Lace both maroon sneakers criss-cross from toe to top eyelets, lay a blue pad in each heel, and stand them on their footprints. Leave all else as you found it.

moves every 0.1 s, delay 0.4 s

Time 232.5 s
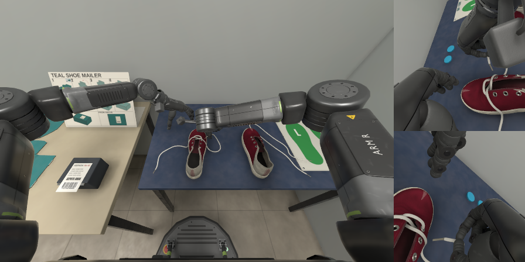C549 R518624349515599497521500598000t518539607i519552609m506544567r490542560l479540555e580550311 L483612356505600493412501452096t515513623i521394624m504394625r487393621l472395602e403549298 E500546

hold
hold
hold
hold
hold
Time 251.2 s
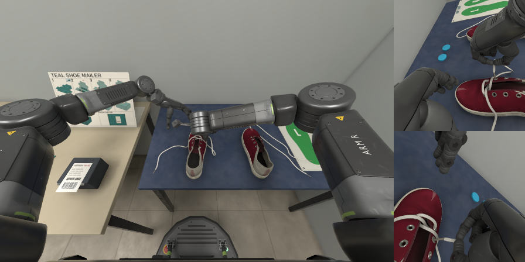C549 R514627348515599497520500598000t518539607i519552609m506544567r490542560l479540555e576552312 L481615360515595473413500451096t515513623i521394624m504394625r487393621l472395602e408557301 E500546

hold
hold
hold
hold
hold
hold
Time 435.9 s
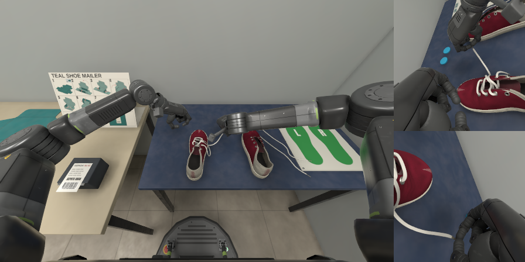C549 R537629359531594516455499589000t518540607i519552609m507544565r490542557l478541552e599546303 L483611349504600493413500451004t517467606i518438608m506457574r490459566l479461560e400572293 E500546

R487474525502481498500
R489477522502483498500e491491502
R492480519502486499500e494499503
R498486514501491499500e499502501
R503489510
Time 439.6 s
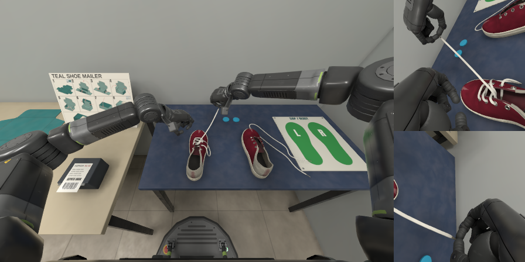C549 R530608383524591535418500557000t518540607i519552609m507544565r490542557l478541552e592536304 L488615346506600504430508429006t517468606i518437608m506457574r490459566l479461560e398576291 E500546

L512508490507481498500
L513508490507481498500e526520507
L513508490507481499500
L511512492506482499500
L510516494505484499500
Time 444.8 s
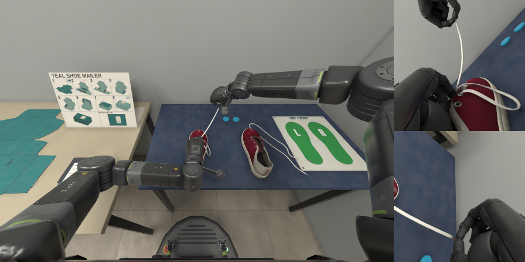C549 R529608383524591535418500557000t518540607i519552609m507544565r490542557l478541552e592536305 L501636340490584554486552416001t517465607i518441608m506456576r490459566l479461560e423603291 E500546

Lr501501501
hold
Lm500501500
hold
Li500500499m500501499
Lt499500501
hold
Lr500500502
hold
L499502499500500500500
hold
Li500500501
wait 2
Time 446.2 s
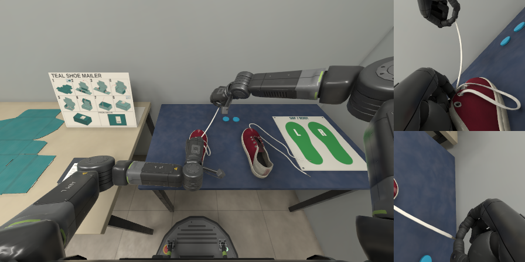C549 R530608383524591535418500557000t518540607i519552609m507544565r490542557l478541552e592535305 L501636340490584553486552416000t517465607i518442607m506457574r490460566l479461560e423603291 E500546

hold
hold
Lm499500500
hold
Lm500499501
hold
hold
Li500500499
Lt501500499
Lr499500501
hold
Lt500501500
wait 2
Lr501500500
Lt500500501
Lm500500501r501501500
Li499500501
hold
Lt499500500
Li500501499m499501501
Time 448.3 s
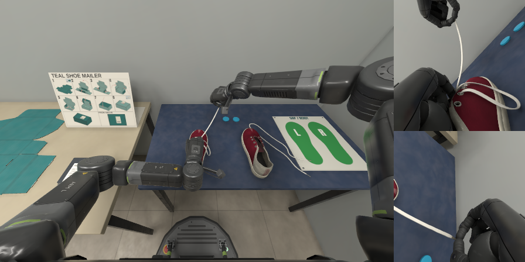C549 R529608383524591535418500557000t518540607i519552609m507544565r490542557l478541552e592535305 L501636340490584553486552416001t518465606i518441607m506456574r490459566l479461560e423603291 E500546

Lt499500499
hold
hold
hold
hold
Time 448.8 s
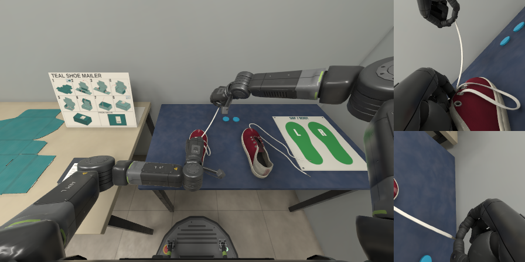C549 R529608383524591535418500557000t518540607i519552609m507544565r490542557l478541552e592535305 L501636340490584553486552416001t517465606i518441608m506457574r490460566l479461560e423603291 E500546

Lm500499500r499500500
Lt501499499m501499500
hold
hold
Lm500500501
hold
Lr501501501
Lt500501501i500500501
hold
hold
hold
Li500500499m499500501
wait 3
Lr499500500
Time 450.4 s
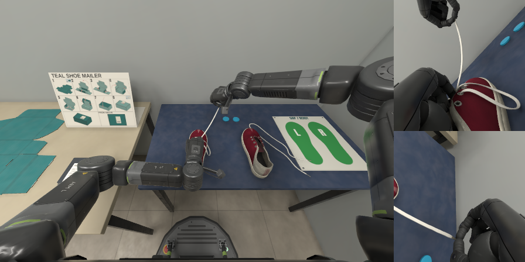C549 R530608383524591535418500557000t518540607i519552609m507544565r490542557l478541552e592535305 L501636340490584553486552416000t518464605i518441608m506457574r490460566l479461560e423603291 E500546

hold
hold
hold
Lm500500501r501500500
hold
hold
Lm501499501
hold
Li500501500r500500501
Lm500500501
hold
hold
hold
Lt499500500
Lm499501501
Li500501499r499501501
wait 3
Lt501500501
Lr501501500
Lt501499500
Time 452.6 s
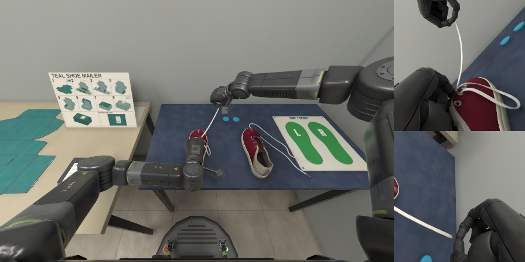C549 R529608383524591535418500557000t518540607i519552609m507544565r490542557l478541552e592535305 L501636340490584553486552416000t517465605i518442608m506457575r489460566l479461560e423603291 E500546

Lm500499500
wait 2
Li500500501
Lr500500501
Lt500499500i500502500
Lt500496501i501505500
Li501506500
hold
Lt500496500i501506499
Li501506498
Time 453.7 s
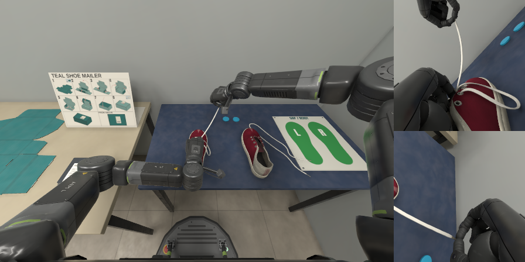C549 R529608383524591535418500557000t518540607i519552609m507544565r490542557l478541552e592535305 L501636340490584553486552416000t518463606i518442608m506456574r490460566l479461560e423603291 E500546

Lt500496500i501506498
Lt500495499
Lt500495499
Lt500498498i500503497r500499500
Lt501496497i501506496m500500498r500499498l500500498
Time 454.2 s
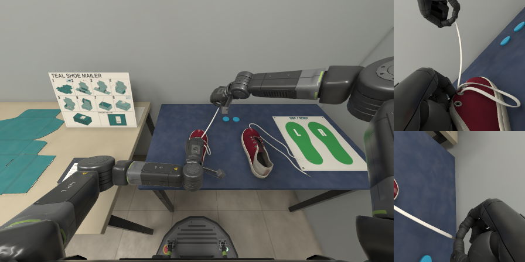C549 R530608383524591535418500557000t518540607i519552609m507544565r490542557l478541552e592535305 L501636340490584553486552416000t517459607i519447609m506456574r490460566l479461560e423603291 E500546

Lt501495496i501507495m500500497r500500497
Lt501495497m500500497r500500497l501500497
L499500498m500500497r500500497
L499497497499500500500m500500497r500500497l501500497
L499495497497500499500m500500497r500500497
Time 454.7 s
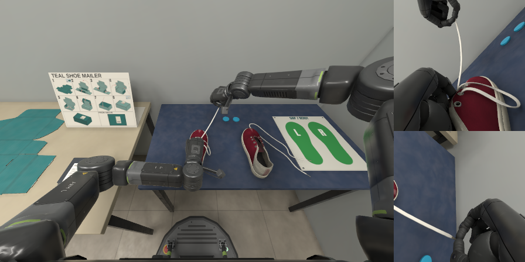C549 R530608383524591535418500557000t518540607i519552609m507544565r490542557l478541552e592535305 L501636340490584553486552416000t517458607i519447609m506456573r490459565l479461559e423603291 E500546

L499493498494499498500t501496498i501505497m500500497r500500497l500500498
L498492499489499498500r500499498l500499499
L498492500485498497500
L500490501484498496500r499499500l500499500
L502489500483498496500m500500501e502491507
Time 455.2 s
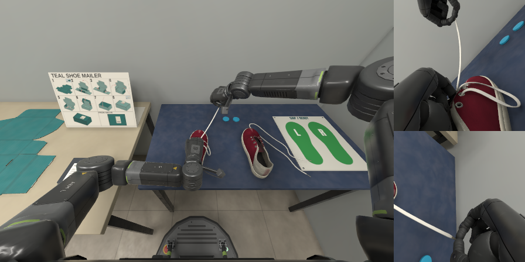C549 R530608383524591535418500557000t518540607i519552609m507544565r490542557l478541552e592535304 L501636339491586551486549414000t517458607i519447609m506456568r490459560l479461555e423603290 E500546

L502488500483499497500r500500501e502489509
L499487500483499498500
L498487501486499499500
L498489500490500499500m500500499r500500499
L498494500494500500500t501495498l500500499
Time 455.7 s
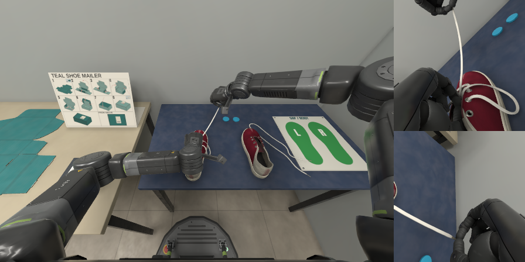C549 R530608383524591535418500557000t518540607i519552609m507544565r490542557l478541552e592535304 L501632338495596527492526404000t517458607i519447609m506456567r490458560l479459554e423600292 E500546

L498497499t501496498i500504497m500500498r500499498
Lt501497498m500501500r499500500
L500499499r500500501l501500501
Li501504498m500500502
Lt501497498i501503498r500500501
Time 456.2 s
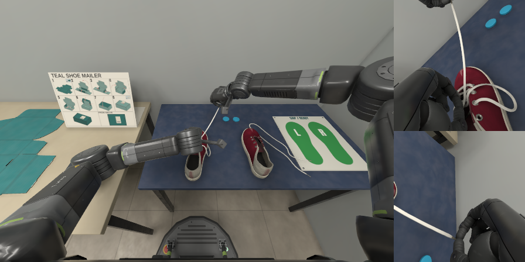C549 R530608383524591535418500557000t518540607i519552609m507544565r490542557l478541552e592535304 L501628338496600508493508401000t517458607i519447609m506456567r490459559l478459554e423596295 E500546

L499498499
L498489500500503499500t500501499i500500499m500500502r500500501l500500501
L495479502499506499500t500508501i499493499m500501503r500501503l500500502
L491479504499512499500t500513500i498488500m500501504r500501505
L488485506498516499500i498488500m500501504r500501505l500500502
L487490506497519499500t500507500i499493500m500500502r500500502
L487490507497519499500m500499502r500500501l500500502e473484495
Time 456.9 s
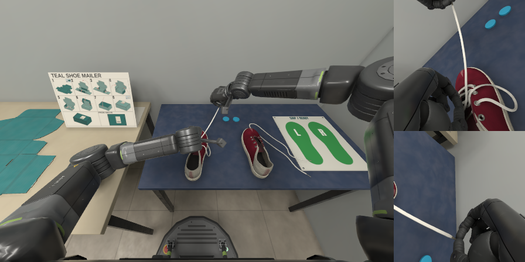C549 R530608383524591535418500557000t518540607i519552609m507544565r490542557l478541552e592535304 L500625338497600508490508401000t517459606i519447608m506456569r490459561l479459555e423596295 E500546

L487490507497519498500
L487490507497519498500l500501501
L487491507497520498500
L487491507498520499500i500501500l500501501
L487491507498519499500t500499500
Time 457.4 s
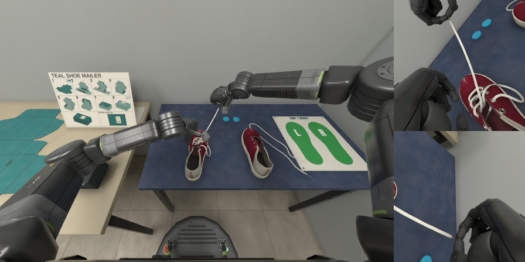C549 R530608383524591535418500557000t518540607i519552609m507544565r490542557l478541552e592535304 L495619341500600504462504408011t517471606i517434608m506457573r490460565l478460558e412589294 E500546

L488490507497519498500
L488491507497519498500i500501500
L488491506498519498500
L489491506498517499500
L490492505498515499500
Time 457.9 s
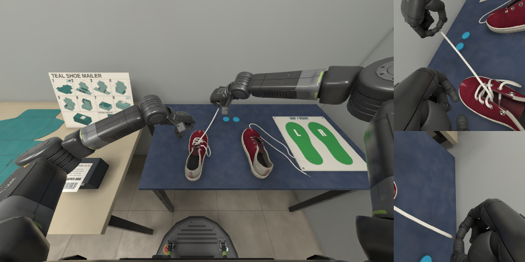C549 R530608383524591535418500557000t518540607i519552609m507544565r490542557l478541552e592535304 L488615345503600499434501425011t517471607i518435608m506456574r490460566l478461559e403583292 E500546

L494494503498511499500
L496496502499507500500
L498498500500504500500
hold
hold
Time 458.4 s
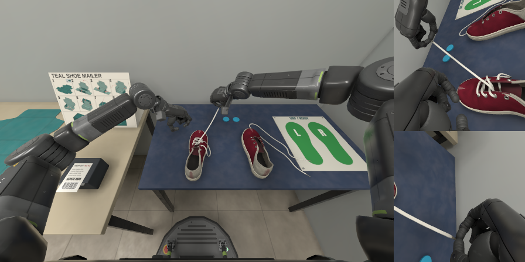C549 R530608383524591535418500557000t518540607i519552609m507544565r490542557l478541552e592535304 L483611348505600493415501447010t517471607i518435608m506456574r490460566l478461559e400579291 E500546

hold
Lt500501501i500499502
Lt501505507i498492510
Lt501520516i497477516
Lt499531516i498469514
Lt498534509i500470505
hold
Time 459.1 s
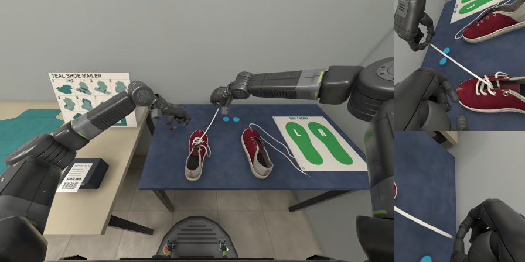C549 R530608383524591535418500557000t518540607i519552609m507544565r490542557l478541552e592535304 L482611348505600493412501452010t517471607i518435608m506456574r490460566l478461559e401579292 E500546

Lt498510499i500492499
Lt499504499
Li500499500
Lt500493501i500509502
Lt500489501i500512501
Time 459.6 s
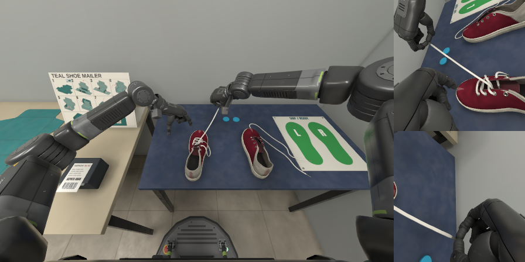C549 R530608383524591535418500557000t518540607i519552609m507544565r490542557l478541552e592535304 L482611348505600493412501452067t516508624i515397624m506456574r490460566l478461559e401579292 E500546

Lt500489501i500511501
Lt500488500i500511500
Lt500488500i500512500
Lt500488500i500512500
Lt500489500i500511500
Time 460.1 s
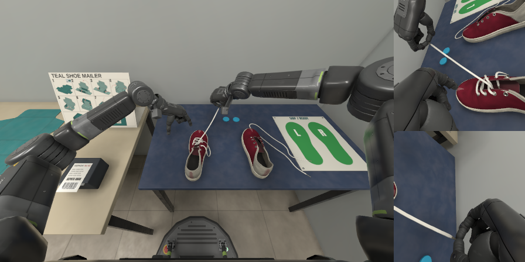C549 R530608383524591535418500557000t518540607i519552609m507544565r490542557l478541552e592535304 L482611348505600493412501452060t515505624i515403626m506456574r490460566l478461559e401579292 E500546

Lt500490500i500512500
Lt500491500i500512500
Lt500491500i500512500
Lt500491500i501513500
Lt500490500i500506500
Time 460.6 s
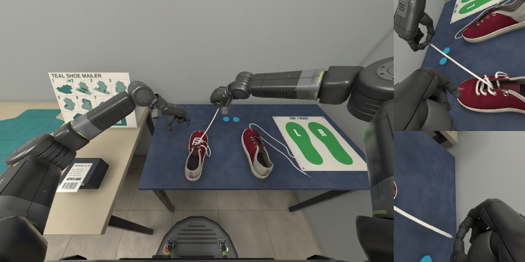C549 R530608383524591535418500557000t518540607i519552609m507544565r490542557l478541552e592535304 L482611348505600493412501452034t515488625i515420625m506456574r490460566l478461559e401579292 E500546

Lt499489500i500506500
Lt500497499i500505499l501500500
Li500502500
Lt500497500
Lt500495499i500503499
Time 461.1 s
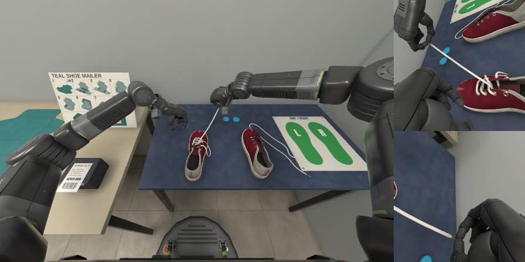C549 R530608383524591535418500557000t518540607i519552609m507544565r490542557l478541552e592535304 L482611348505600493412501452011t515474625i516438626m506456574r490460566l478461559e401579292 E500546

Lt500500501i500500499
Lt500501500i500500499
Lt500497499i500503499m500500499
Lt501492498i501506499m500500497r500500497l500500497
hold
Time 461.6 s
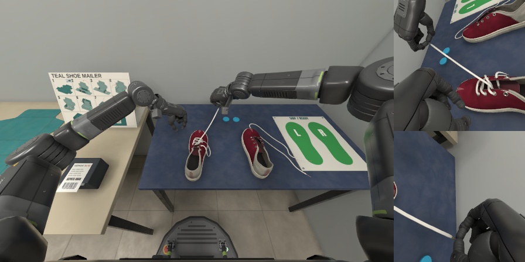C549 R530608383524591535418500557000t518540607i519552609m507544565r490542557l478541552e592535304 L482611348505600493412501452003t515467624i516442625m506456574r490460566l479461559e401579292 E500546

Lt499503501i499495501m500500501r500500501l500500501
Lt499504502i499494502r500500502l500500502
hold
Lr500500501l500500501
hold
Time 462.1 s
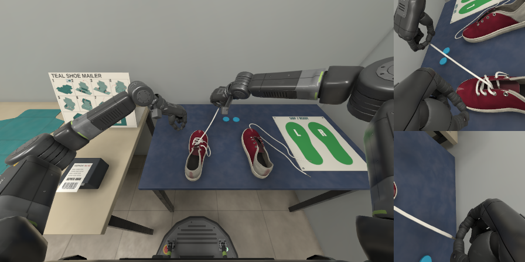C549 R530608383524591535418500557000t518540607i519552609m507544565r490542557l478541552e592535304 L482611348505600493412501452000t516461623i517447624m506456571r490460563l479461557e401579292 E500546

hold
L503500497500496500500
L506501495501491501500
L509504493502486502500
L512505492502483502500
L513505491502482502500e503501502
L514505490502481502500
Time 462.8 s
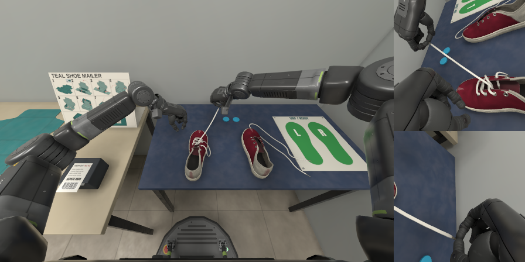C549 R530608383524591535418500557000t518540607i519552609m507544565r490542557l478541552e592535304 L483611348505600493413501450002t515466625i516441626m506456574r490460566l479461560e401579292 E500546

L513505490503480501500
L514506490503480501500
L514506490503480502500
L514505490502480502500
L514505491502481502500
